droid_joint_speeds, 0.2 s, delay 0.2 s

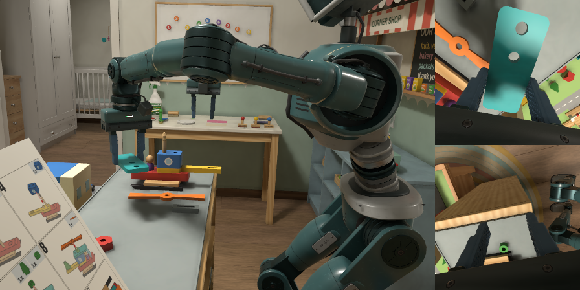R joints 105 56 -96 110 -81 93 138, 430 -248 180, 1 -1 -100, -99 -10 -1, 50. L joints 104 28 -110 76 -74 81 -8, 547 158 133, -1 0 -100, 80 60 -1, 51. Torso joints 326. Base. Camera 228 1005 391, 11 -96 -24, -99 -13 3

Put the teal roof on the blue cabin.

[0.00, 0.00, 0.00, 0.00, 0.00, 0.00, 0.00, 0.54, 0.23, -0.15, 0.01, 0.20, 0.17, 0.03, 1.74, 0.63, 0.000, 0.000, 0.000, 0.00]
